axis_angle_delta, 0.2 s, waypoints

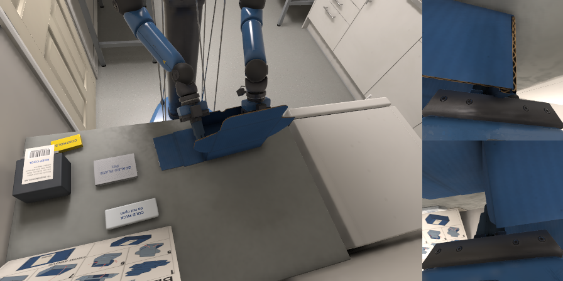R 497 -95 61, 82 8 -56, -10 99 0, 2. L 488 128 25, 54 2 -84, -4 100 -1, 18. Base. Camera 886 -273 756, -46 26 -85, 30 94 12

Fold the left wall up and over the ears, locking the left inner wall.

right position: 0.2 0.0 -0.2; rotation: 0.22 0.97 0.04 0.7; gripper: 1.4
left position: 0.2 0.0 -1.7; rotation: 0.28 -0.68 0.68 1.8
base: 0.0 0.0 0.0
